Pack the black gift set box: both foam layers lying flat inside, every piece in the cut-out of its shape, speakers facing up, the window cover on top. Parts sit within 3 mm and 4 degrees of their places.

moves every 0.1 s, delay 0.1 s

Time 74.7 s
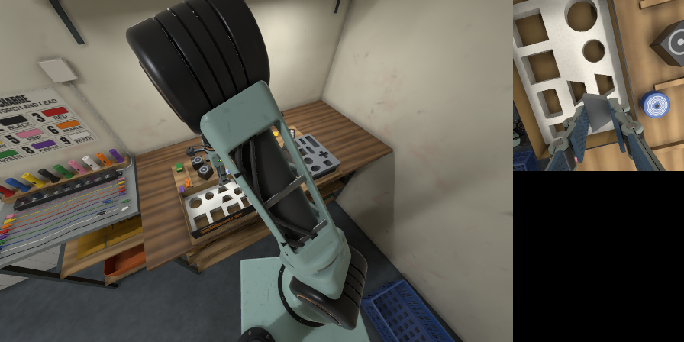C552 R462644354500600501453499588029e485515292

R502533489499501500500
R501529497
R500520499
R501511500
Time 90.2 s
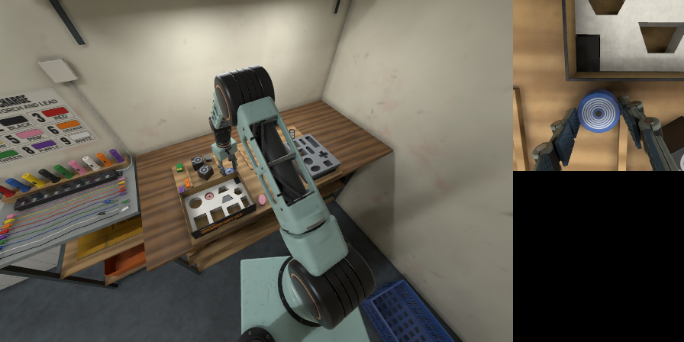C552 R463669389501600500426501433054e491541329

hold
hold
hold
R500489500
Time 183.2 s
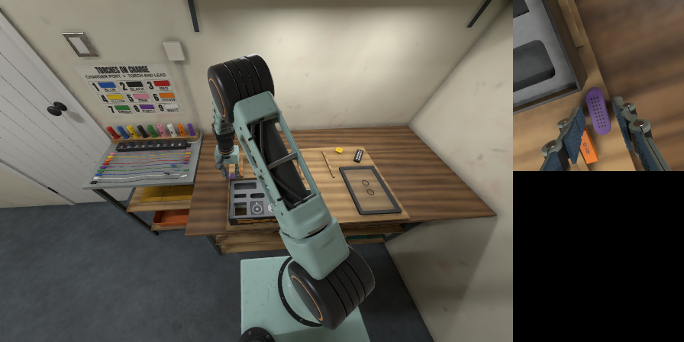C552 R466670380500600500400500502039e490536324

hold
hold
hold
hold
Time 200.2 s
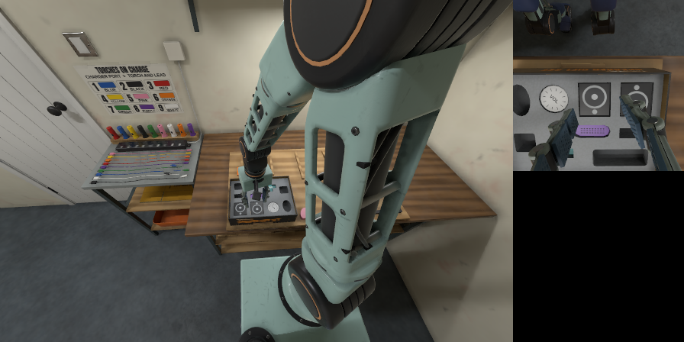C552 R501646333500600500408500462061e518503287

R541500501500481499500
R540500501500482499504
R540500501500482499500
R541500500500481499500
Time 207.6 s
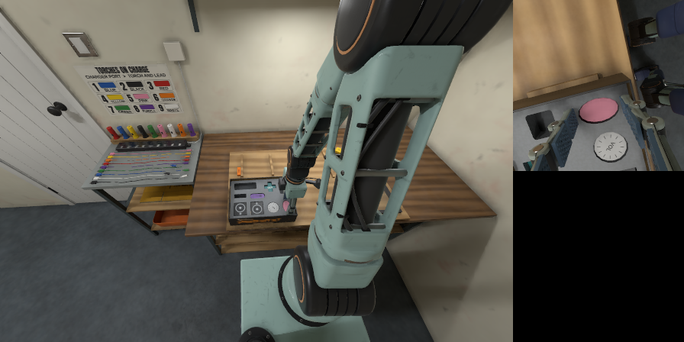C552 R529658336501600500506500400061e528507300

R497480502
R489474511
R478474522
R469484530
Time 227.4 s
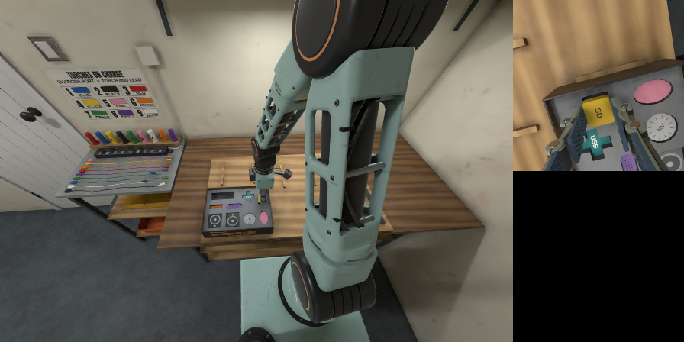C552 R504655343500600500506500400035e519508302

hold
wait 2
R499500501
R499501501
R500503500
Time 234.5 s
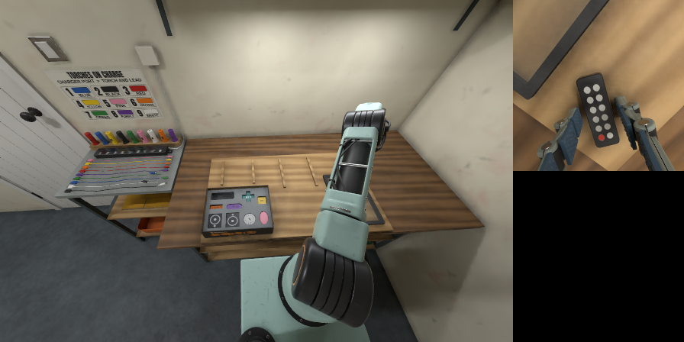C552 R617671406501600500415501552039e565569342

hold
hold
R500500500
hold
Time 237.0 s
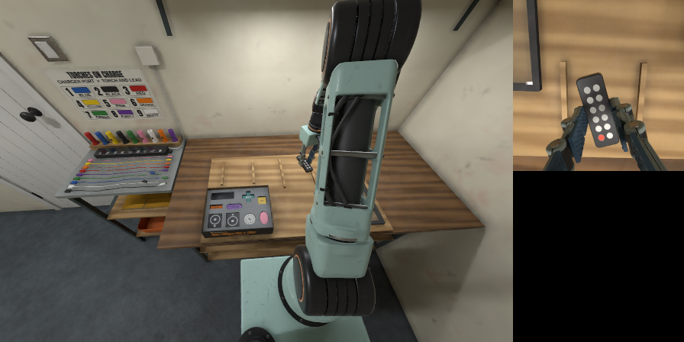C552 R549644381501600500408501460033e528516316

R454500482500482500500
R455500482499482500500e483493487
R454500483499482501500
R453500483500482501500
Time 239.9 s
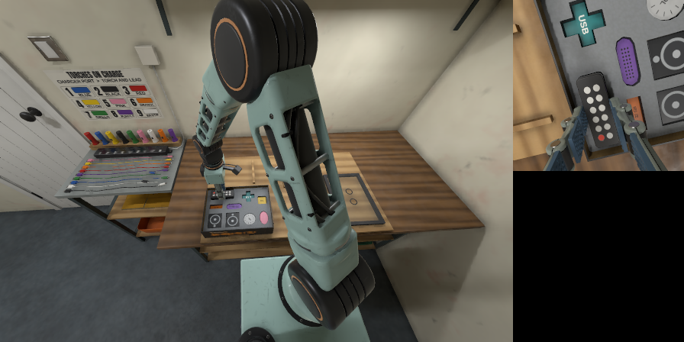C552 R460656349499600500507500400033e498517308

R500504500
R500504500
R500503500
R500502500
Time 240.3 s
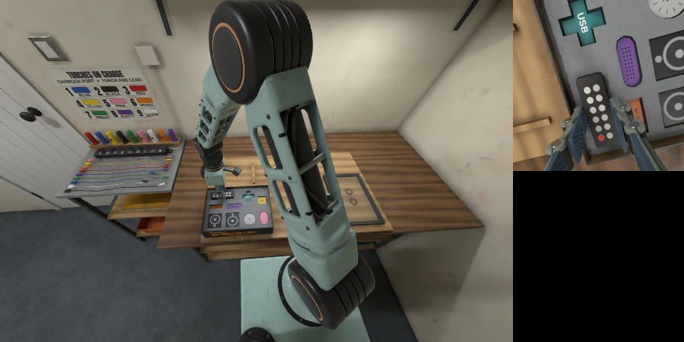C552 R460658349500600500507500400033e497518309

hold
hold
hold
R500500500500500500510
R500500500500500500505
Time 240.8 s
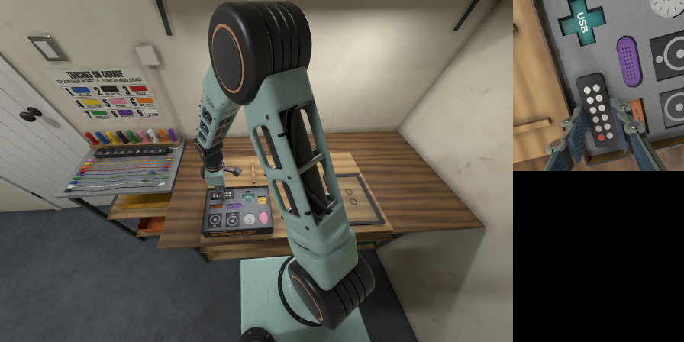C552 R460658349500600500507500400034e497518309

hold
hold
R500494500
R501483500
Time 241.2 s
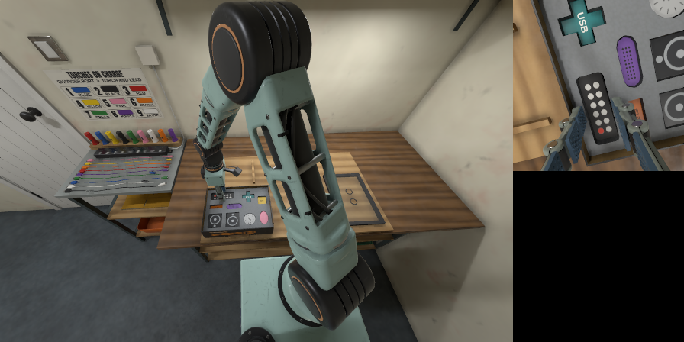C552 R460657349500600500507500400038e497518308

R511475500500500498500e509486483
R527473501501500496500
R540479501500500495500
R549490502500500494500
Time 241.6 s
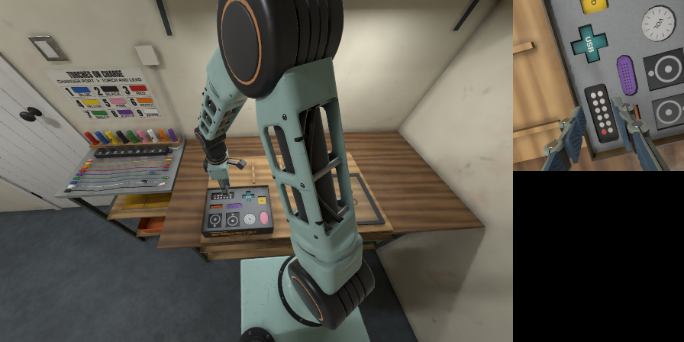C552 R471646349504600501507501400038e504511301

R552499503500500494500
R553501502500500493500
R554500503500501493500
R554500502500501493500
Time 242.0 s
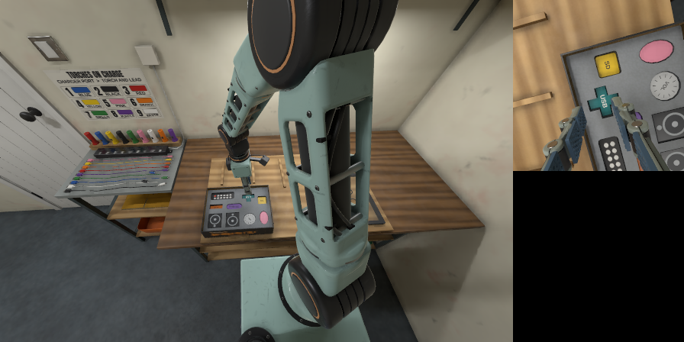C552 R494646350513599501506500400038e510508299

R553500502500500492500
R553500502501500492500
R553500503501500493500
R554500503500500493500
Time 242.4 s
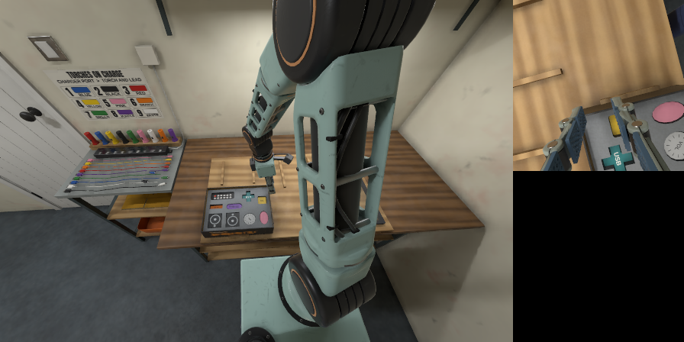C552 R518646351523597502506500400038e515507298

R553500503500500493500
R553500502501500493500
R553500502501500492503
R553500502501500492500
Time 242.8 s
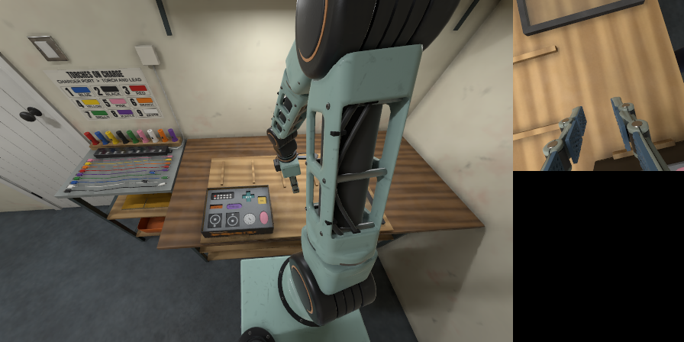C552 R542646352533594502506500400041e518507300

R553500503501500493500
R552500502500501493500e502504510
R553500503500501492500
R553499503501500492500
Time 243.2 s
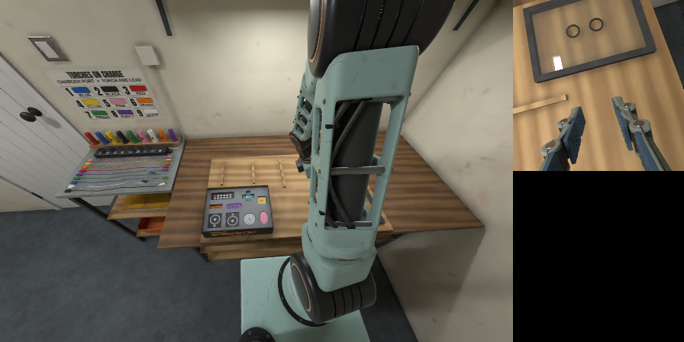C552 R566646352542591502505499400041e521509304

R554499503501500493500
R553500503501500493500
R553500503501500493500
R553500503501500493500
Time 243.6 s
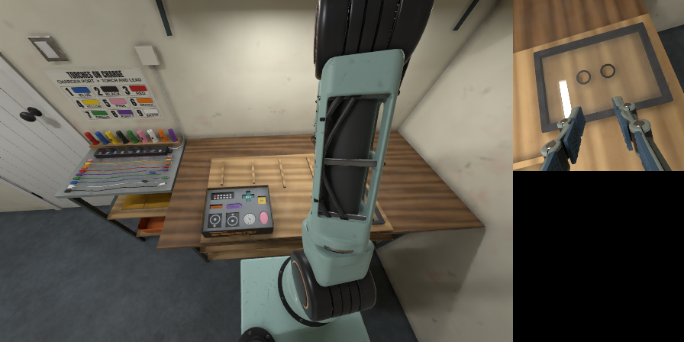C552 R590646353551586502505499400041e525513311

R547509504501500493500
R538524503501500494500
R524533503
R509533502
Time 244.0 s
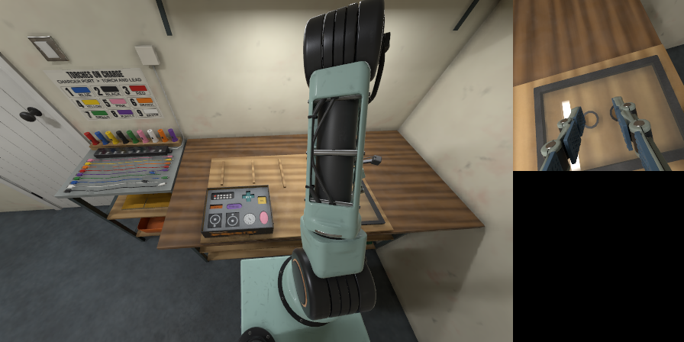C552 R607655353557582502505499400041e525524325

R501527501
R499518501
R499509501
R499503501500500499500
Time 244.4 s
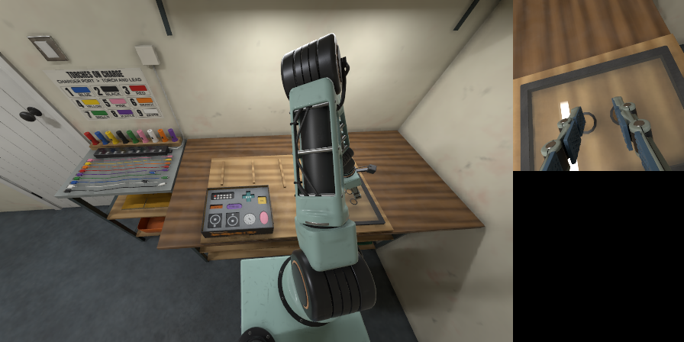C552 R607663354557582503505500400041e520533333

hold
hold
hold
R501508499
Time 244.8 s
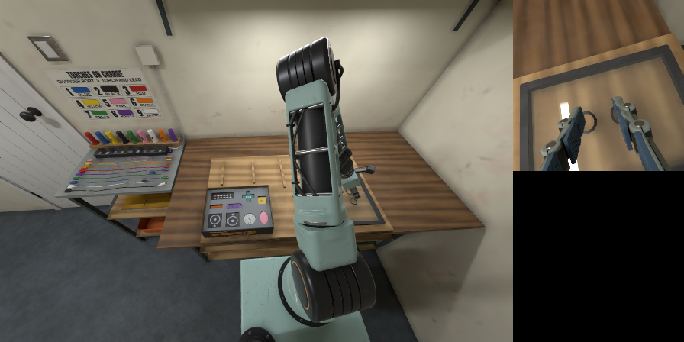C552 R607663354558581503505500400041e519534333

R502515498
R501515499
R500511500
hold
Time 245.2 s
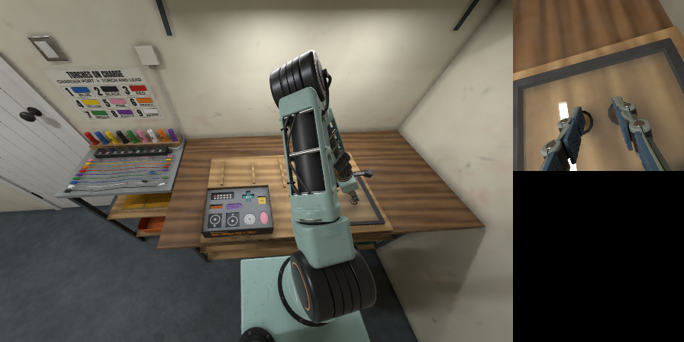C552 R607669353558581503505500400041e517541338

hold
R500500500
R500500500500500500479
hold
R500500500
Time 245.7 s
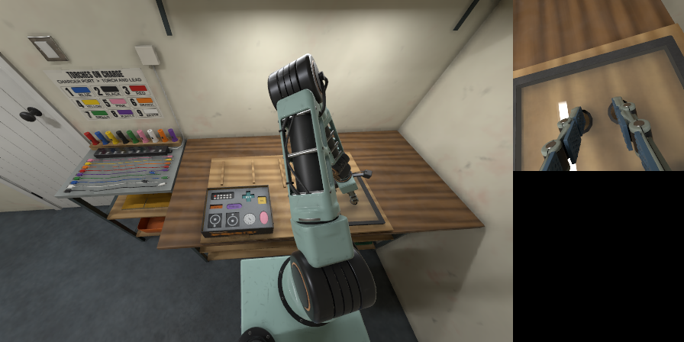C552 R607669353558581503505500400034e516541338

hold
hold
hold
hold
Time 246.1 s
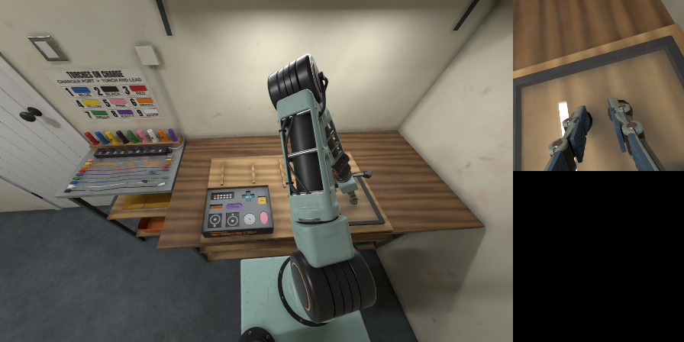C552 R607669354558581503505500400030e516541338

hold
R500489500
R500476500
R500462499
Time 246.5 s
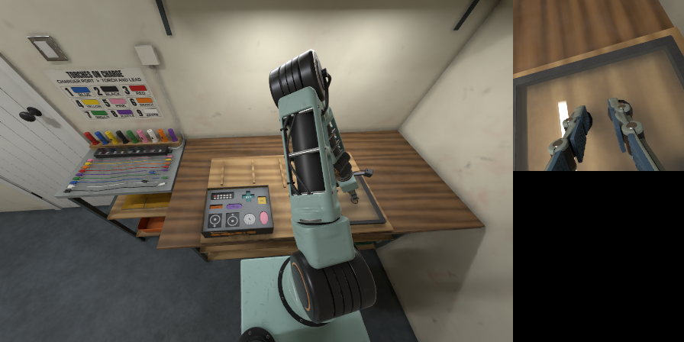C552 R607664353558581503505500400029e518535334

R498455499500501501500
R486460498501505503500
R472472496502509504500
R460485495502513505500
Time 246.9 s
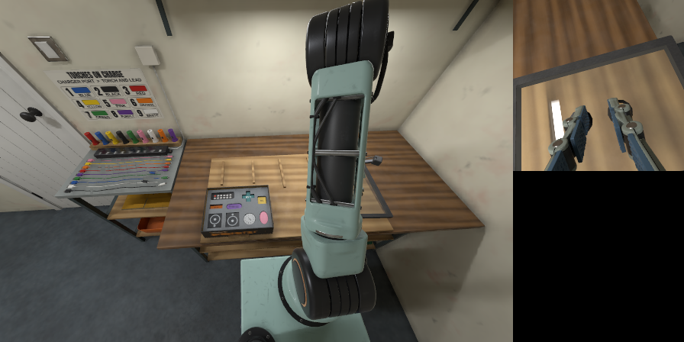C552 R601647353555583501498502400029e526517317

R453496493501516506500
R450501492501517506500e490495492
R449502492501517506500
R449501492501518505500
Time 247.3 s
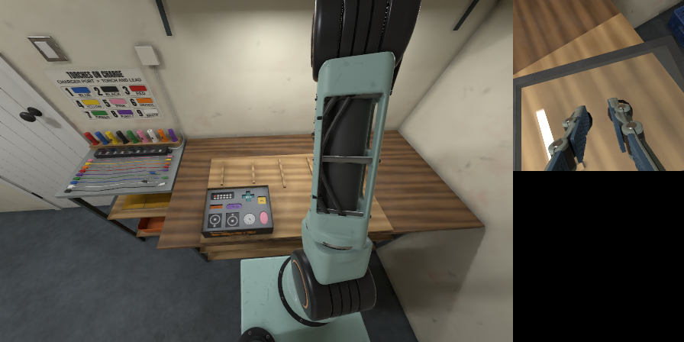C552 R580646350548587491474504404029e523513311

R449501492500518505500
R449502493500518504500
R449501493500518504500
R450501493499518503500
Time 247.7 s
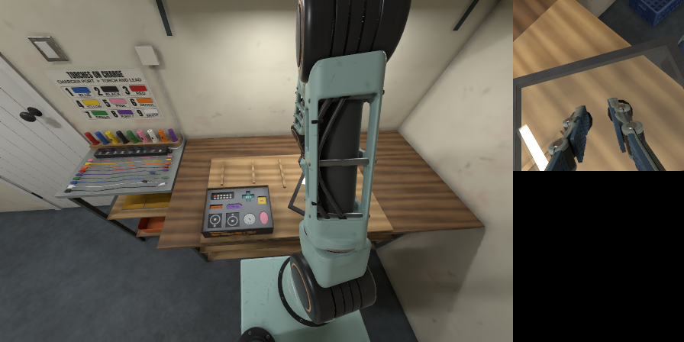C552 R558646346539590480449503414029e518513309

R449501492499519503500
R448501493498519502500
R449501493498518502500
R450502493498518501500
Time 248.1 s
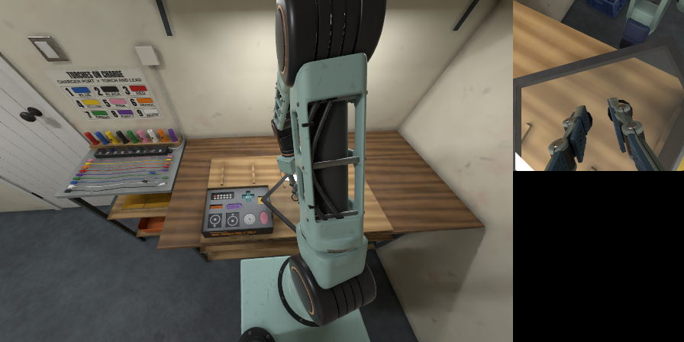C552 R536646343529590469428500431029e513514310

R449501492497518501500
R449501492496518501500
R450501492496518500500
R449501493496518499500e481510506
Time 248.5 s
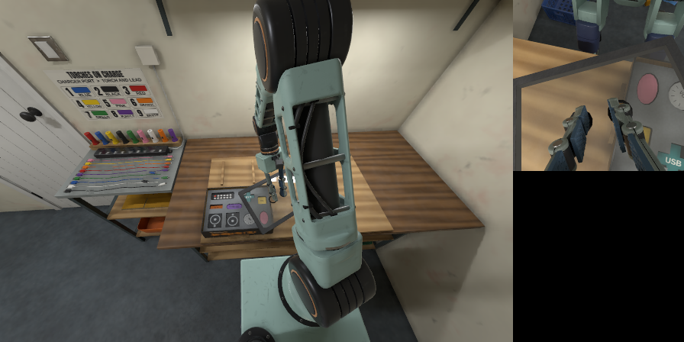C552 R513646340520589458412498453029e506517312

R450501493496518499500
R450500493495518498500
R451500492495517498500
R453501492495516498500
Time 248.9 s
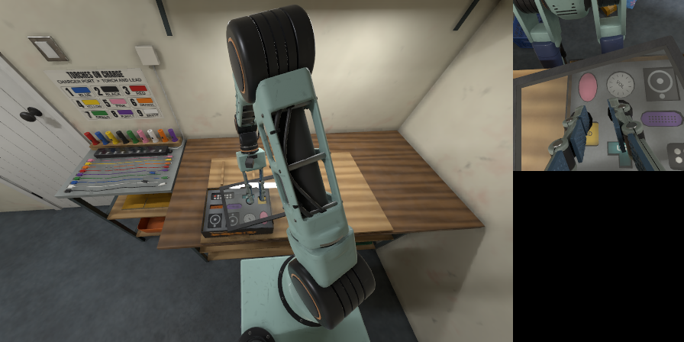C552 R491646337510585449402498478029e498522315

R459502494495514498500
R472506496496510499500
R484510498498505499500
R494509499
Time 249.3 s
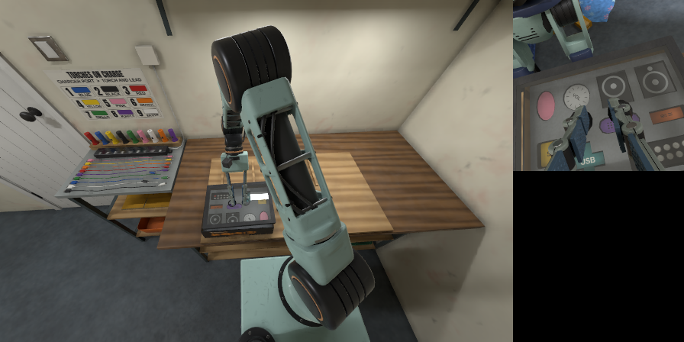C552 R478649335505582443400501493029e493527318

R498506500500501500500
R500503500
hold
hold
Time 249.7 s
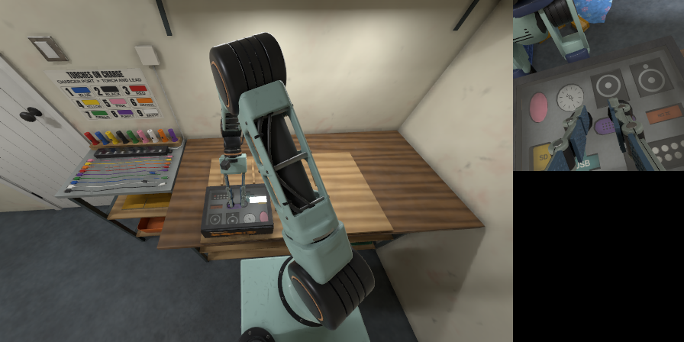C552 R478651335504582443400501494029e493528319

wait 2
R500502500
R500504500
R500504500
R500504501
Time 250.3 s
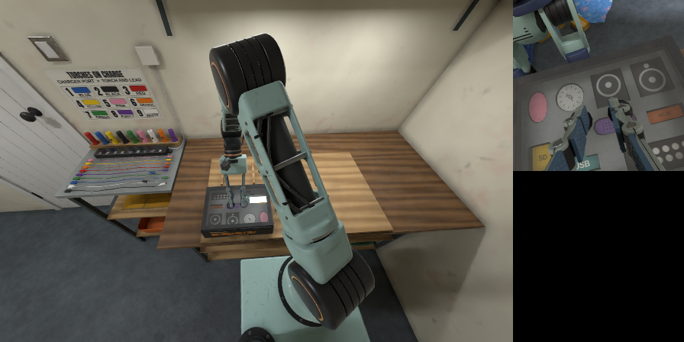C552 R478652335504582443400501494029e493529320

R500504501
R500505500
R500505500
R501505500
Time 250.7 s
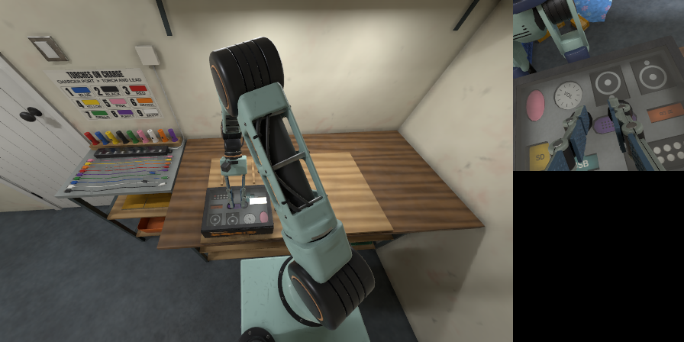C552 R478654335504582443400501494029e492530321

R500505500
R500504500
R500502500
hold
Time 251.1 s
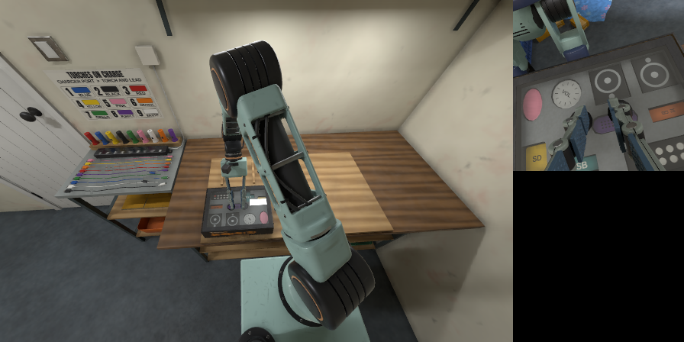C552 R478656335504582443400501494029e492531321

hold
R500500500500500500511
hold
hold
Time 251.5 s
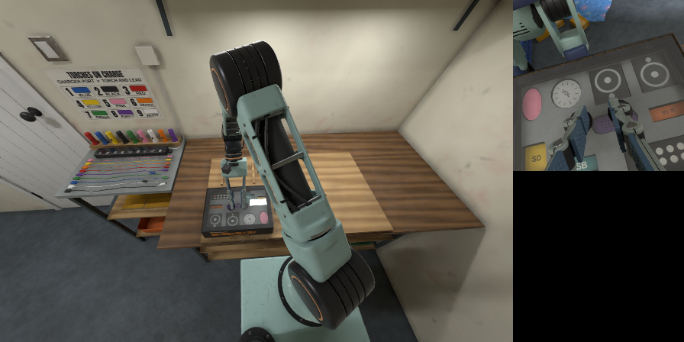C552 R478656335504582443400500494036e492531321

hold
R500494500
R500484500
R500473500504500500509
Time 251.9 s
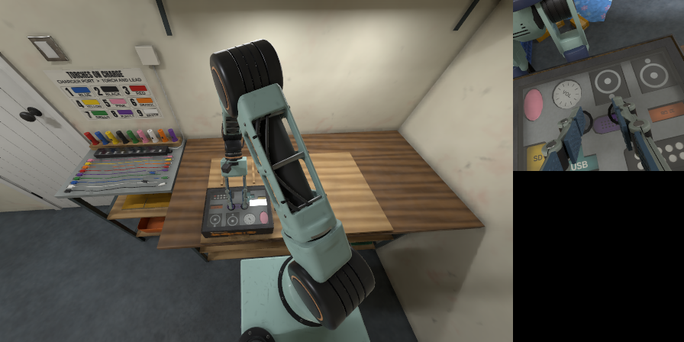C552 R478653335504582443400500494041e493529320

R500465500509500501500
R500464500513500501520
R500469500516500501500
R500473501517500501512
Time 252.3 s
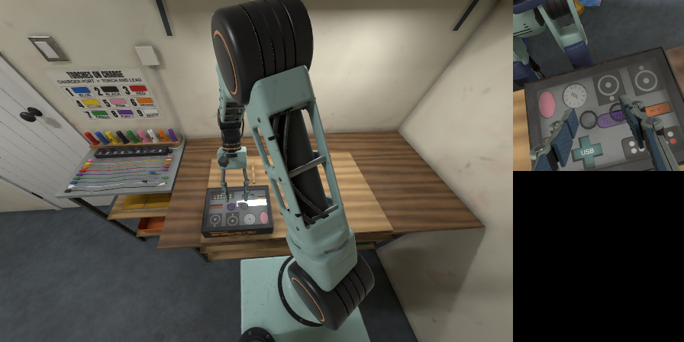C552 R478638335503591459400500494061e499514304

R500475501517500501500
R500475501517500501516
R500475501517500501500
R500478501515500501511
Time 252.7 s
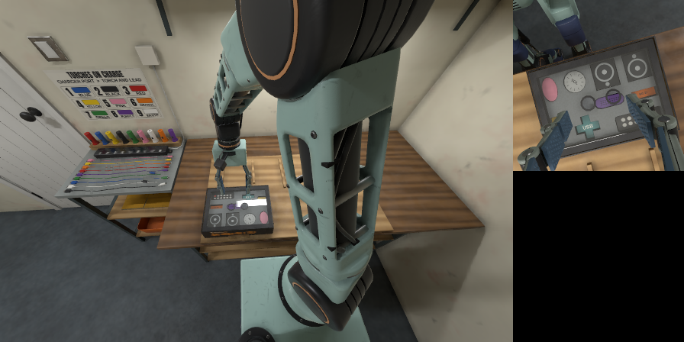C552 R478626336501599485400500494082e510503285

R500482501512500501500
R500487501508499500500
R500492501505499500500
R500496501503500500500
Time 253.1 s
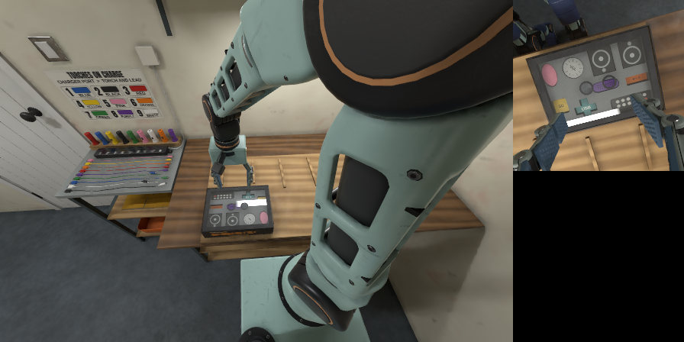C552 R478620336500600499400500493088e517500276

hold
R499500500500500500503
R499500500
hold
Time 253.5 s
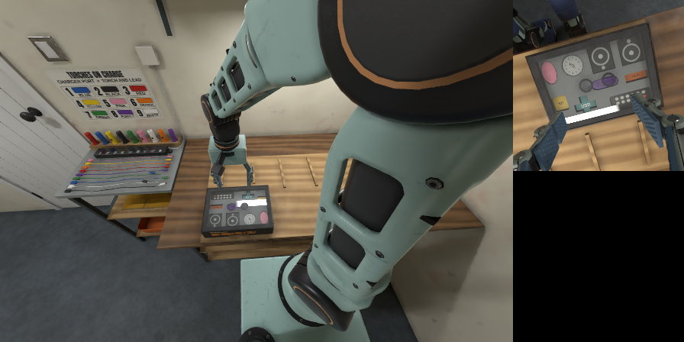C552 R478620336500600500400500494091e517500275

hold
hold
hold
hold
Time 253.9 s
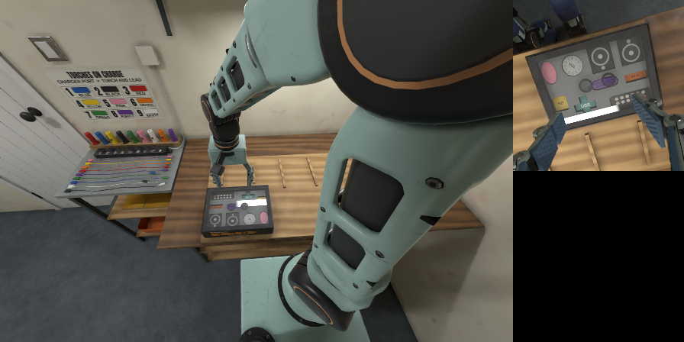C552 R478620336500600500400500493091e517500275

hold
hold
hold
hold
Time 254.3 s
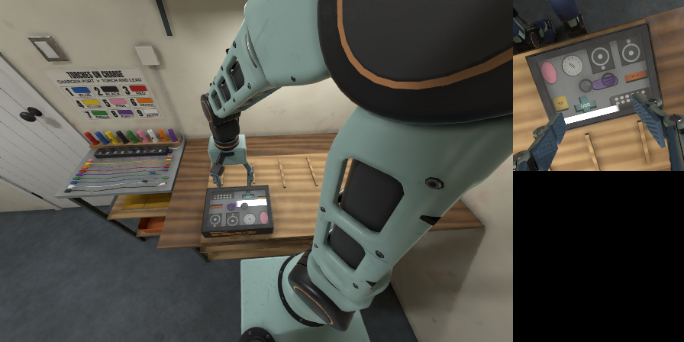C552 R478620336500600500400500493091e517500275

done
